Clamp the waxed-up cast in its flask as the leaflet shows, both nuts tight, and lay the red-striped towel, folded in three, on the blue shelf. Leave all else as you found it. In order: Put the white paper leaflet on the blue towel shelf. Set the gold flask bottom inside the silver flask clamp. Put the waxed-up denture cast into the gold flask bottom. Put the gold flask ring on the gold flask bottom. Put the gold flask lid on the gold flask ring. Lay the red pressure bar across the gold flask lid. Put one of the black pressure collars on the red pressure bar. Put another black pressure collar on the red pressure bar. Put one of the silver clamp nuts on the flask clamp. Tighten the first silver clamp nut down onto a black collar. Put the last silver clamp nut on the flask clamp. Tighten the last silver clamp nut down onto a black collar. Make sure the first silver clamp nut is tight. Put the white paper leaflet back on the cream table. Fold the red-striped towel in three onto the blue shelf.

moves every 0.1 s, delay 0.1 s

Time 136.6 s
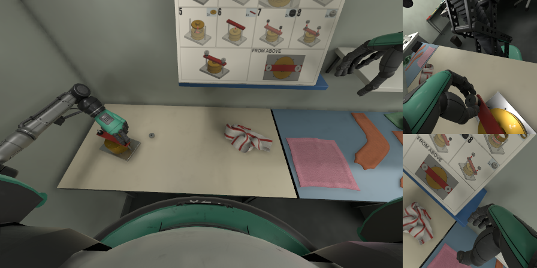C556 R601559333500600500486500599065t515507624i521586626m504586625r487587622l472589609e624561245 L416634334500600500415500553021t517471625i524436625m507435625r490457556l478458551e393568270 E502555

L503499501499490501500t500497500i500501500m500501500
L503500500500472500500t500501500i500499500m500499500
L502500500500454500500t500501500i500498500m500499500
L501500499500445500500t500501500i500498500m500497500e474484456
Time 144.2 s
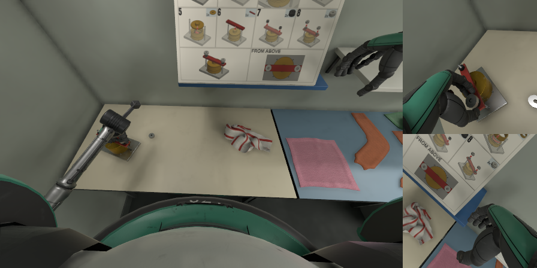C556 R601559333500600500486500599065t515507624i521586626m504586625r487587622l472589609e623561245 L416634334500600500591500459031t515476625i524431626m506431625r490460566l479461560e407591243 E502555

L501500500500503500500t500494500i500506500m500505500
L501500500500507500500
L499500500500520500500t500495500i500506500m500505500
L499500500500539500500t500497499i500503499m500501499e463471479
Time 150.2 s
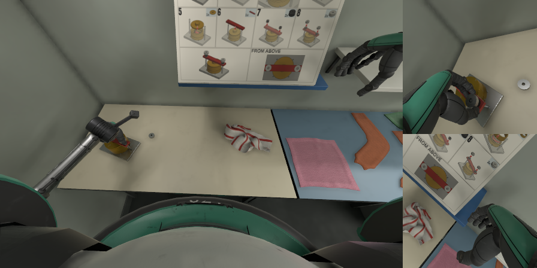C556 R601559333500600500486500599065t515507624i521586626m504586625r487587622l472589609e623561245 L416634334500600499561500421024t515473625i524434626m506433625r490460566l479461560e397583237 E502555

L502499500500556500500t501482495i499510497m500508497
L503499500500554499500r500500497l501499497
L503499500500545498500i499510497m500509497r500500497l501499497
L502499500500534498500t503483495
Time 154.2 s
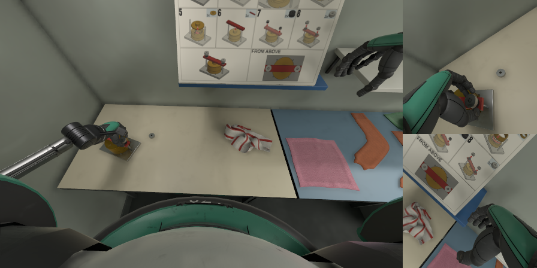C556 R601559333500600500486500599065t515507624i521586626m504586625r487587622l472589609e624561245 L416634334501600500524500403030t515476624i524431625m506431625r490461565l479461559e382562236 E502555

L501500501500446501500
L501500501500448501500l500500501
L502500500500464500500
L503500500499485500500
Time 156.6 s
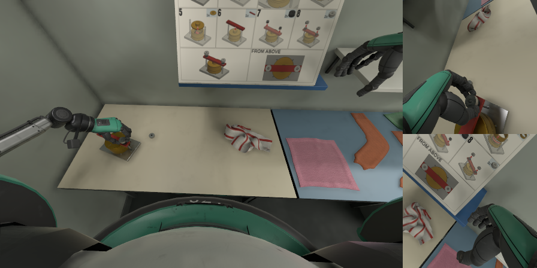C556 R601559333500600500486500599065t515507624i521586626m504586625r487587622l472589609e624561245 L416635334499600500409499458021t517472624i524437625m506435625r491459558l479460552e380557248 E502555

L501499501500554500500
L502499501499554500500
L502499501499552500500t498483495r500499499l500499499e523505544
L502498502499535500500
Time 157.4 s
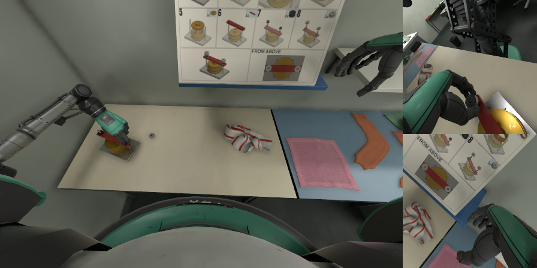C556 R601559333500600500486500599065t515507624i521586626m504586625r487587622l472589609e624561245 L416634334500600500415500553021t517472624i524437625m506435626r490458556l478458551e393567270 E502555

L503499501500489500500t499495499i500502499m500502499
L503499501500473500500t500501500i500499500m500499500r500501500
L503499501500456500500t500501500i500499500m500499500r500501500
L501500500499448500500t500501500i500498500m500498500
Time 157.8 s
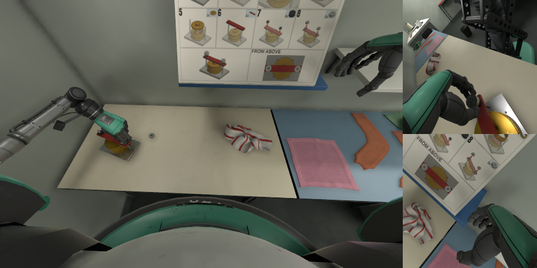C556 R601559333500600500486500599065t515507624i521586626m504586625r487587622l472589609e624561245 L416634334500600500404499528024t517474625i525436625m507435625r490458556l478458551e391567266 E502555

L500500499500446499500t501501500i500498500m500497500e475477460
L500499499500446499500t501502500i500497500m500496500
L501499498500447500500t501501499
L502500499500456500500t500500499i499497500r500501502l500501501
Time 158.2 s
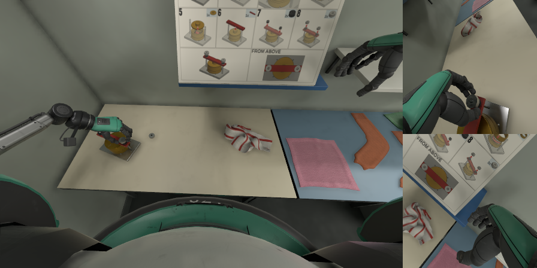C556 R601559333500600500486500599065t515507624i521586626m504586625r487587622l472589609e624561245 L416634334499600499412499452030t517476625i525433625m507431625r490458556l478458551e381558250 E502555

L502500500501466500500t499499500r500501506l501502505
L501500500501471500500t498499500l500501504
L501500499500472500500l500501503
L501500499500472499500r500500502l500500502e499499493
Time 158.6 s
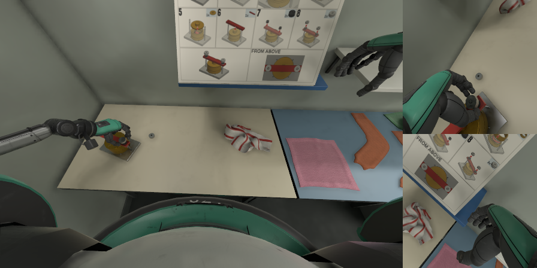C556 R601559333500600500486500599065t515507624i521586626m504586625r487587622l472589609e623561245 L416634334499600500446499416031t516476624i524431625m507430626r490459562l478460555e376546246 E502555

L502500500500472499500m500501500r500500502e502516486
L500500500500471500500l500500503e506529481
L499499501501466501500r500500502l500500502
L498499501501457501500r500500502
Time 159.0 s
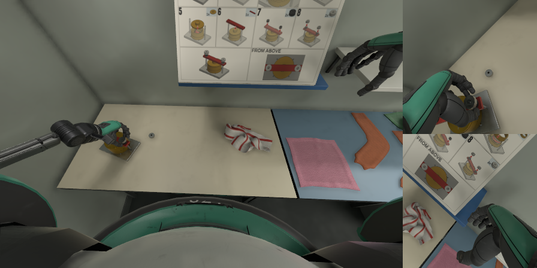C556 R601559333500600500486500599065t515507624i521586626m504586625r487587622l472589609e624561245 L417634333500600499485499401030t515476624i524430625m507431626r490459564l478460557e377550241 E502555

L498499501500449500500l501500501
L498499501500445500500r500500501
L500500500500445501500
L501500500500446501500l500501501
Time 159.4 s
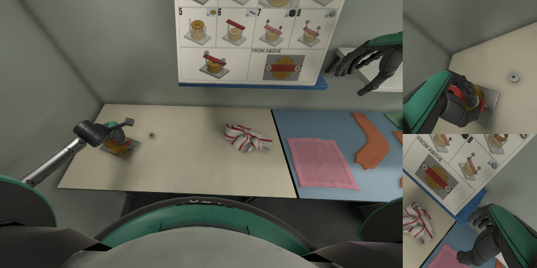C556 R601559333500600500486500599065t515507624i521586626m504586625r487587622l472589609e624561245 L416634334501600500555500417030t515476624i524430625m507431626r490459565l479460559e389574235 E502555

L502500501499456501500
L503500501499476500500
hold
hold
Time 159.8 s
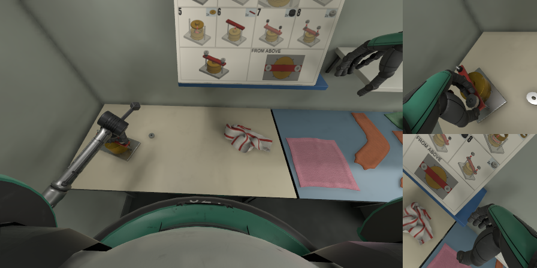C556 R601559333500600500486500599065t515507624i521586626m504586625r487587622l472589609e623561245 L416634334500600500589500454030t515476624i524430625m507431626r490459566l478461559e405589242 E502555

hold
L500500500500504500500t500496500i500505500m500506500
L501500500500511500500
L500500500500528500500t500496500i500505500m500506500
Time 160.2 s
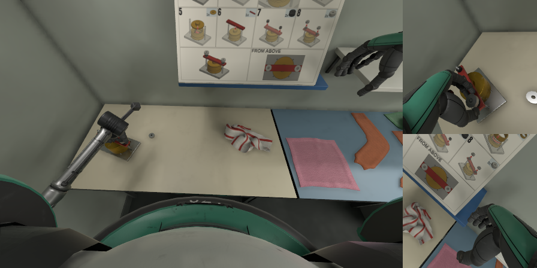C556 R601559333500600500486500599065t515507624i521586626m504586625r487587622l472589609e624561245 L416634334500600500587500450026t515474624i524433625m507433626r490459566l478461559e405589242 E502555

L500500500500544500500t500501500i500501500m500502499
L501500500500552500500t500494499i500503499m500504498
L502500500500554500500t500487496i499506498m499506497r500500497l501499498
L503499500500555499500t501482495i499508498m499508497e459437503
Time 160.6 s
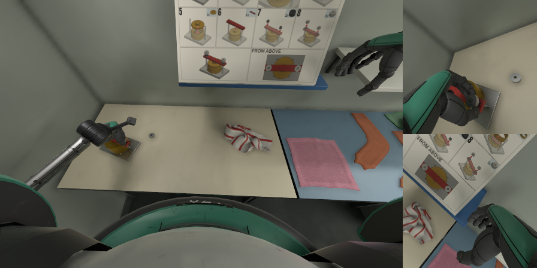C556 R601559333500600500486500599065t515507624i521586626m504586625r487587622l472589609e624561245 L416634334499600499541500409024t515473624i524434625m507435625r490459566l479461559e392577235 E502555

L503499500500553499500t501484496i499508498m500509497l501499497
L503499500500544499500i499509498r500500497
L503499500500534499500t503484496m500509497l500500498
L502499500500529499500i499507498r500500497l500500498
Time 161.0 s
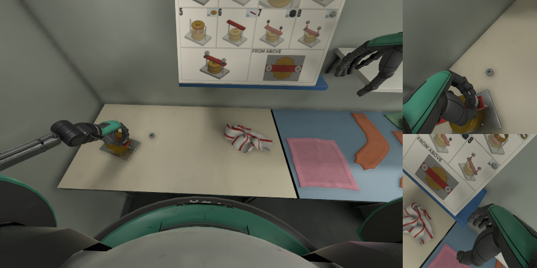C556 R601559333500600500486500599065t515507624i521586626m504586625r487587622l472589609e624561245 L416634334499600499472499404022t513473624i524436625m506436625r490459562l479460556e378552240 E502555

L501499500500529499500t504483495r500500497l500500498
L501499500500530499500
L502499500500531499500m500507497r500499497l500499498
L502499500500533499500
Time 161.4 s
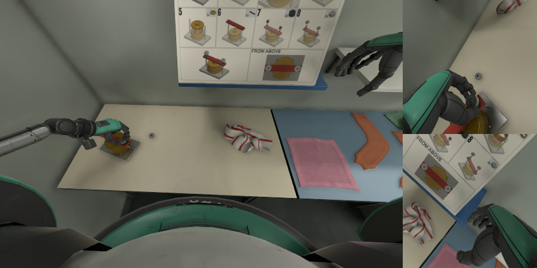C556 R601559333500600500486500599065t515507624i521586626m504586625r487587622l472589609e624561245 L416634334499600499435499424022t516473624i524436625m506437625r491460559l479460554e377548245 E502555

L501499500500541499500
L502499500500549500500r499499499l500499498
L502499500500553500500
L502499500500554500500
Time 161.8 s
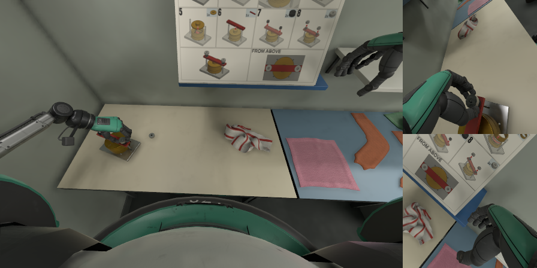C556 R601559333500600500486500599065t515507624i521586626m504586625r487587622l472589609e624561245 L416634334499600500403499476022t516473624i524436625m506437625r490458557l478459552e383561250 E502555

L502499500500555500500t500483495i499508498m500506498r500499499
L501499499500552500500e522505543
L501499500499535501500
L501499500499514501500
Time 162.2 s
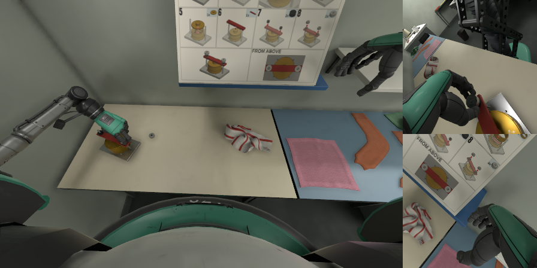C556 R601559333500600500486500599065t515507624i521586626m504586625r487587622l472589609e624561245 L416634334501600500412500548022t517473624i524436625m506437625r490457556l478458551e392567267 E502555

hold
hold
L501499500500496501500t499486496i498507498m500504498
L501500500500490501500t499495499i499503499m500502499
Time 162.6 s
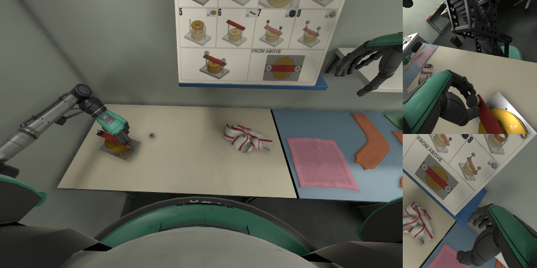C556 R601559333500600500486500599065t515507624i521586626m504586625r487587622l472589609e624561245 L416634334500600500415500552021t517473624i524436625m506437625r490457556l478458551e394567270 E502555

L501500499500473500500t500501500i500499500m500499500
L501500499500455500500t501501500m500499500
L500500499500447501500t501501500i501497500m500497500e474484458
L500500499500445501500t502500500i500497500m500497500
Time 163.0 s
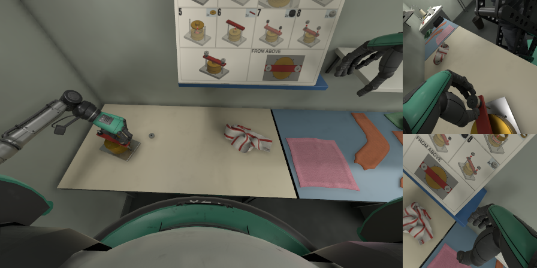C556 R601559333500600500486500599065t515507624i521586626m504586625r487587622l472589609e623561245 L416634334500600500400500509026t515476625i524435625m506436625r490457556l478458551e389567262 E502555

L500499499501445500500t501501500i500497500m500497500
L500499499501447500500i500498500
L501499500501456500500
L501500501501465499500t499499500i500499500m500498500r500500503l500501503
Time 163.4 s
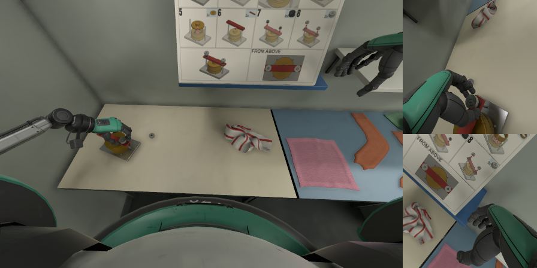C556 R601559333500600500486500599065t515507624i521586626m504586625r487587622l472589609e624561245 L416634334499600499422499438030t517477625i524432625m506433625r490457556l478458551e379554248 E502555

L501501500500470499500m500498500r500501504
L501500499500472500500r500502507l501502506
L502499499501472500500e499498494
L502499500501472500500t499500500r500500504l500500503e502515486
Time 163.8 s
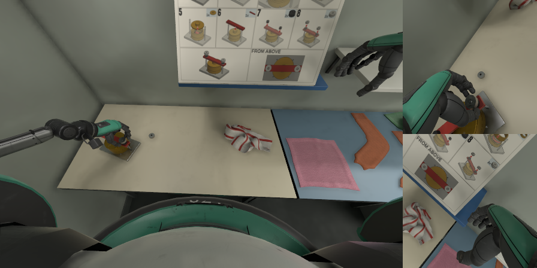C556 R601559333500600500486500599065t515507624i521586626m504586625r487587622l472589609e624561245 L416635333499600499455499411030t516476625i524431625m506431625r490459561l479460555e376545246 E502555

L500500500500471500500r500500502l500500502e507530482
L498499501500466500500r500500502l500500502
L498499501500457500500
L498500501501449501500
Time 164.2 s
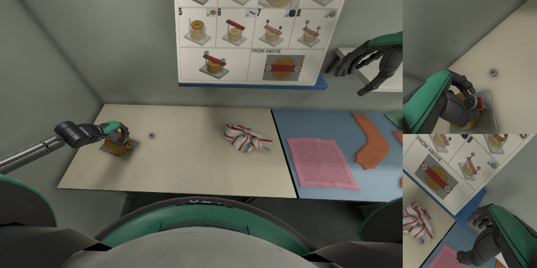C556 R601559333500600500486500599065t515507624i521586626m504586625r487587622l472589609e624561245 L416634333500600499500499400030t515476625i524431625m506431625r490459565l478461559e379555239 E502555

L499499501501446501500r500501501
L501499500500455501500
L502499500500476501500
L502500501
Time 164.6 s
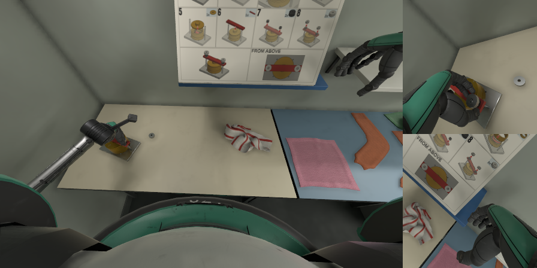C556 R601559333500600500486500599065t515507624i521586626m504586625r487587622l472589609e623561245 L416634334500600500563500422030t515476625i524431625m506431625r490460566l478460559e393579236 E502555

hold
hold
L500500500499504500500t500494500i500505500m500505500
L500500500499511500500
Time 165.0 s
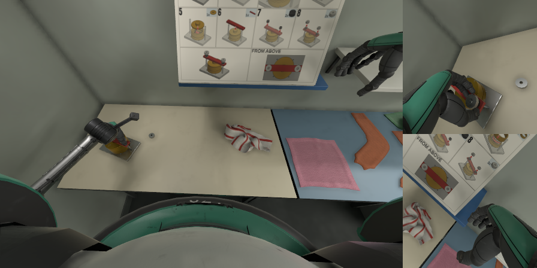C556 R601559333500600500486500599065t515507624i521586626m504586625r487587622l472589609e624561245 L416634334499600500564501423030t515476625i524431625m506431625r490460566l478460559e396581237 E502555

L500500500500528500500t500494500i500505500e475470493
L500500500500545499500t500498500i499501500m500501500
L501501499499554499500t500492498i499503499m500503499r500500499
L502501500500555499500t500485495i499506498m500506497r500500497l500500497
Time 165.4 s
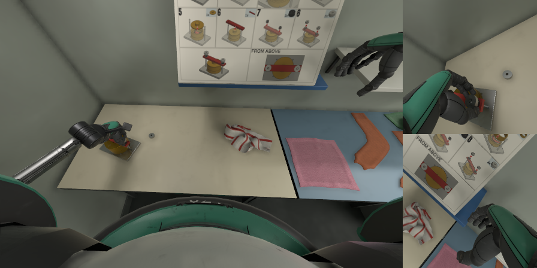C556 R601559333500600500486500599065t515507624i521586626m504586625r487587622l472589609e623561245 L416634334499600499522499402024t516473625i524435626m506434626r490460566l478460559e386570235 E502555

L502500500500545499500t500482494i499508497m500509496l501500497e477440526
L500499501500534499500i499507498r500500497
L499499501500529499500t501483495m500509497r500500497l501499498
L498498501501528500500l500499498
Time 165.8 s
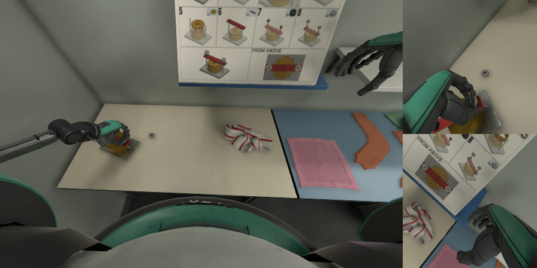C556 R601559333500600500486500599065t515507624i521586626m504586625r487587622l472589609e624561245 L416634333499600499462499408021t516472624i523437625m506435624r490460563l479460556e377547243 E502555

L499499501501530500500t500482495r500500497l500500498
L499499502500532499500r500500497l500500498
L500499502500533499500
L500499502500540499500r500499498l500499498
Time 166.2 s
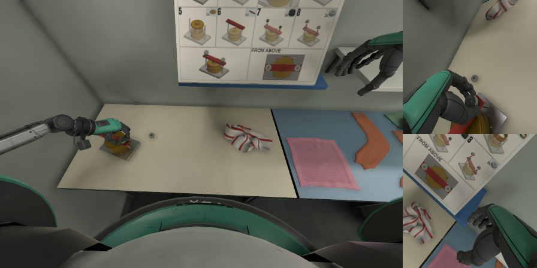C556 R601559333500600500486500599065t515507624i521586626m504586625r487587622l472589609e624561245 L416634334499600499426499433021t517472624i524437625m506435625r490460559l479460553e377550246 E502555

L500499502500548500500
L501498502500539499500
L502498502500519499500t497483494r499499499l500499499
hold
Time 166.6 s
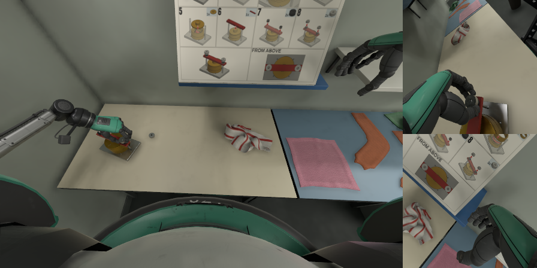C556 R601559333500600500486500599065t515507624i521586626m504586625r487587622l472589609e624561245 L416634333500600500402500481021t518472625i524437625m506436625r490459558l478459552e383562253 E502555

hold
Lt496484496i499505499m500506498r500499499
Lt498493498i500502499m500503499
Lt501500500i500499500m500499500r500500501
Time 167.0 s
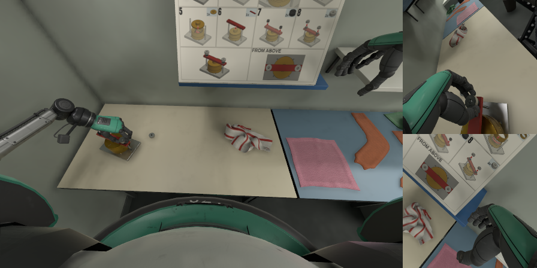C556 R601559333500600500486500599065t515507624i521586626m504586625r487587622l472589609e624561245 L416634333500600500401500483021t517472624i524437625m506436625r490458557l478458551e384563254 E502555

L501499502t500501500r500501501
L501499502t500501500i500498500m500498500
Lt499501500i500497500m500497500
Lt499502499i500496500m500496500
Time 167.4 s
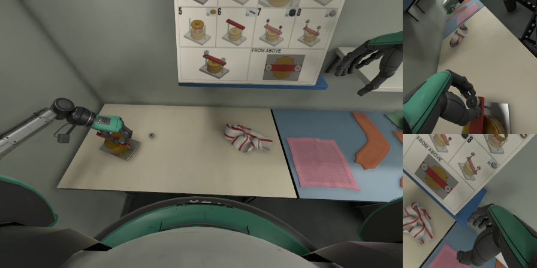C556 R601559333500600500486500599065t515507624i521586626m504586625r487587622l472589609e624561245 L416634334500600500401500483026t519476625i524435625m506434625r490459557l478458551e384563254 E502555

Lt497508499i500490500m500490500r500500502l501502503
Lt496510499i500490500m500491500r500501506l500501503
Lt496508500m500493500l501502505
Lt498502500l500501503
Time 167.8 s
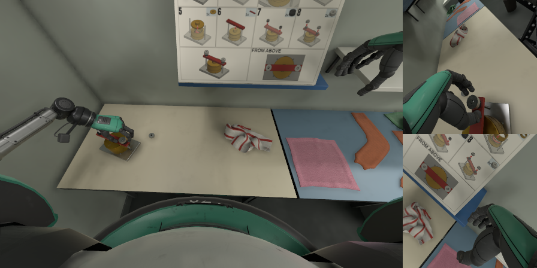C556 R601559333500600500486500599065t515507624i521586626m504586625r487587622l472589609e624561245 L416634334500600500401500483044t516484624i524425625m506425625r490460561l478459554e384563254 E502555

Lr500500502l500500503
Li500499500r500500502l500500502
Lr500500502
Ll500500501
L501492500500499500500r500500501l500500501
L502483501500497500500
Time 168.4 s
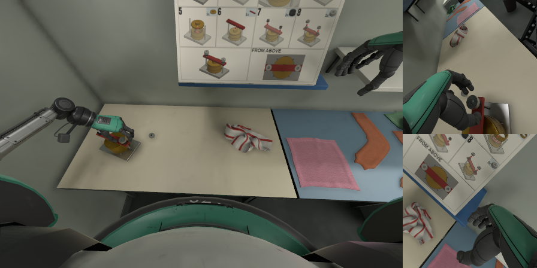C556 R601559333500600500486500599065t515507624i521586626m504586625r487587622l472589609e624561245 L416634334500600500401500483046t515484624i524423625m506423625r490460565l478460558e384563254 E502555

L508481509500484501500
L518485519500466501500
L523488522500457500500l501501501
L523487521500457499500
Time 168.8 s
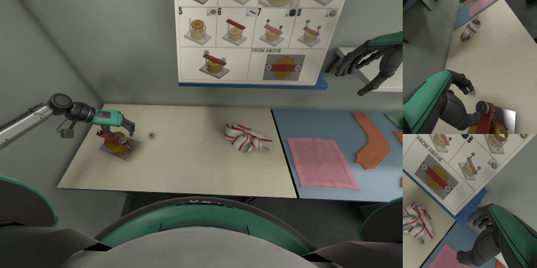C556 R601559333500600500486500599065t515507624i521586626m504586625r487587622l472589609e624561245 L420628338499600500409499459046t515484624i524423625m506423625r490460566l478460559e382559252 E502555

L521488519501458499500e502505496
L518493518501458500500e510523495
L515501516501456500500e518535498
L512515514501453500500e527545500
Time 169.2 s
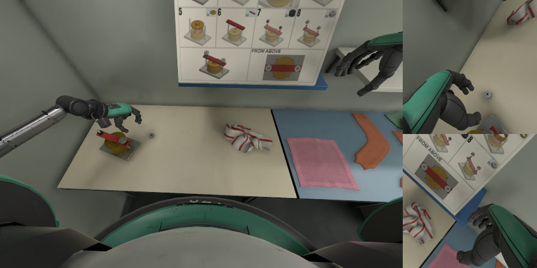C556 R601559333500600500486500599065t515507624i521586626m504586625r487587622l472589609e624561245 L429624346500600499449499414046t515484624i524423625m506423625r490460566l479461560e383562250 E502555

L510528512501450500500
L508536510500448501500
L508538509500448501500
L509539509500449501500
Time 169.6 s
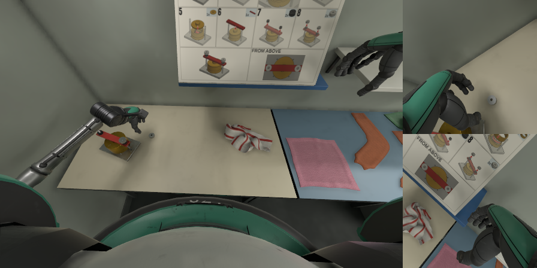C556 R601559333500600500486500599065t515507624i521586626m504586625r487587622l472589609e624561245 L433631351501600499508499400046t515484624i524423625m506423625r490460566l479461560e398582251 E502555

L509539508500450501500
L508532506500459502500
L507524504500470502500
L504513502499483501500
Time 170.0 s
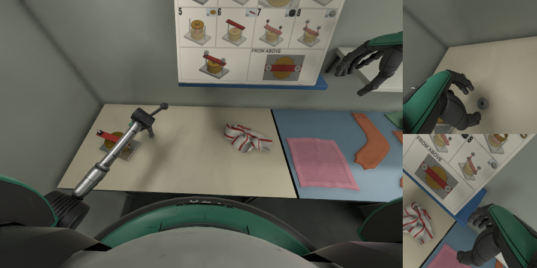C556 R601559333500600500486500599065t515507624i521586626m504586625r487587622l472589609e623561245 L436648355501600500576500435046t515484624i524423625m506423625r490460566l479461560e422595258 E502555

L501505500
L499501499500499500500
L500500499
L500500500
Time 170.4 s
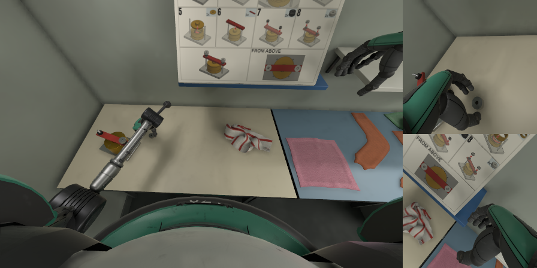C556 R601559333500600500486500599065t515507624i521586626m504586625r487587622l472589609e624561245 L437652355500600500585500447046t515484624i524423625m506423625r490460566l479461560e428596262 E502555

L500505500
L499512500e499499502
L499515499
L499514499
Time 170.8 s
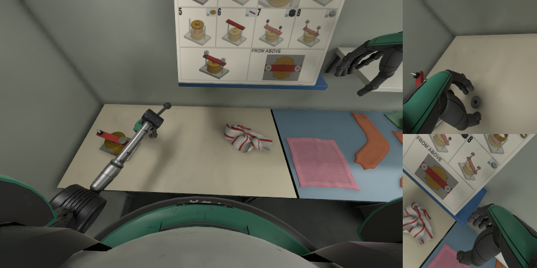C556 R601559333500600500486500599065t515507624i521586626m504586625r487587622l472589609e623561245 L437654355500600500585500447046t515484624i524423625m506423625r490460566l479461560e428596262 E502555

L500510499
hold
hold
hold
